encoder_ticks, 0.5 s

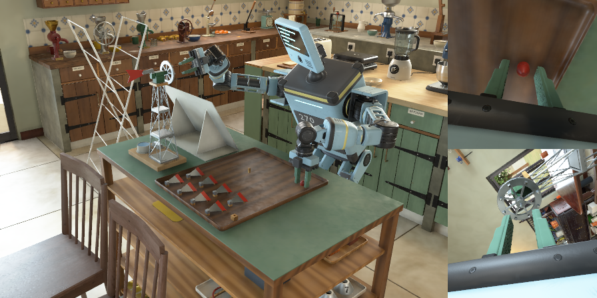R joints 128 40 -59 88 -137 56 -33, 728 -239 1280, 98 17 -10, -14 28 -95, 30. L joints 123 49 -88 88 -89 94 -143, 573 318 898, 1 1 -100, 3 100 1, 38. Torso joints 344. Base. Camera 1772 1280 1692, -59 -71 -40, -77 64 -1
3500,2505,1381,3048,488,2687,1675,30,3452,2610,1052,3051,1030,3115,424,38,344,0,0,2048

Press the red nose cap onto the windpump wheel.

3500,2505,1381,3049,487,2687,1675,30,3452,2610,1052,3051,1030,3115,424,0,344,0,0,2048
